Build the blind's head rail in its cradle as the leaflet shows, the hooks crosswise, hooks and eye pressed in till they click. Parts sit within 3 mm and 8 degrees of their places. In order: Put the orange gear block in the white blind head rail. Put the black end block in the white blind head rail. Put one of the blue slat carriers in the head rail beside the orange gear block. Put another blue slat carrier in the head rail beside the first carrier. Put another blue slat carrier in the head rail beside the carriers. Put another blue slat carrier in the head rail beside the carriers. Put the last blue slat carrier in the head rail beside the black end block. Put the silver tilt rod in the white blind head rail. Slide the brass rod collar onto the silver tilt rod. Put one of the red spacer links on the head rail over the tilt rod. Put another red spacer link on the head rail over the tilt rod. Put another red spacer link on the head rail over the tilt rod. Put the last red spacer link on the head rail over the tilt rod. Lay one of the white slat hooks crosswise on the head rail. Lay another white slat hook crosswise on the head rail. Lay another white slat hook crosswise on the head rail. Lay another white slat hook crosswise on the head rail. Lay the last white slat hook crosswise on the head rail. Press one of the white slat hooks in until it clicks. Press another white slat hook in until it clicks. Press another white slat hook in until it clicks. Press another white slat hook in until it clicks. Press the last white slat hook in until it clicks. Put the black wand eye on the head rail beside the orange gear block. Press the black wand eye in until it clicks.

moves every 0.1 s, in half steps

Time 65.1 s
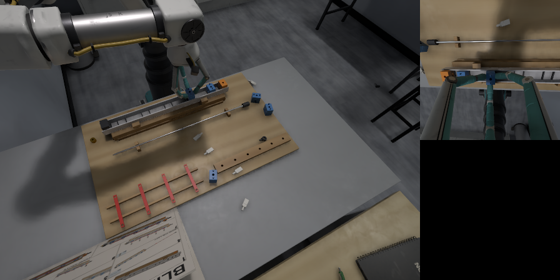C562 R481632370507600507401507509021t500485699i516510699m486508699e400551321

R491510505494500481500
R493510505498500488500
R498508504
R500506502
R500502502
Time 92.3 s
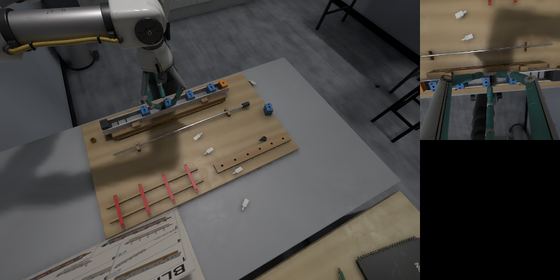C562 R465628356500600500401500517035t500476700i521512699m479512699e381550323

R646504523500512498500e649498487
R648504523498512498500e648498497
R648504523498512498500e646500506
R648504523498512498500
R646504523500512498500
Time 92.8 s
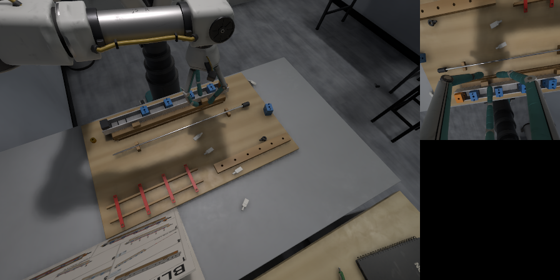C562 R494629359499600500403500525035t500476700i521512699m479512699e412549322

R647504521500512498500
R647504521500512498500
R646504523498512498500
R646504523498512498500
R646504523498512498500
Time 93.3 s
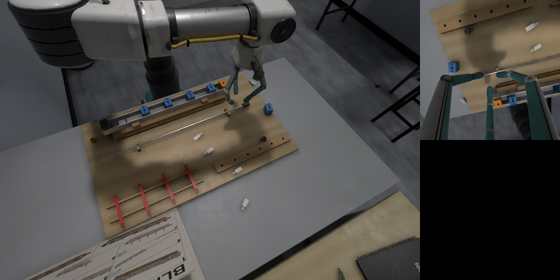C562 R523630362500600500406500533035t500476700i521512699m479512699e438551329

R642504522498512498500
R634504521498512498500
R613504518
R589502513500506498500
R555500509500504498500
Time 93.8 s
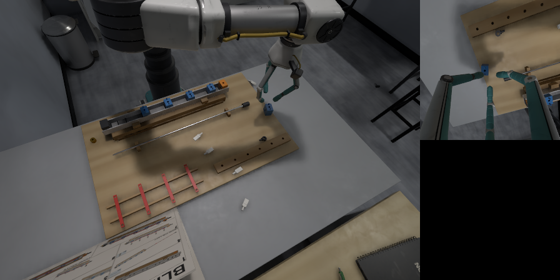C562 R546631365499600500408499539035t500476700i521512699m479512699e459553341

hold
hold
hold
hold
R501514496
R501530492
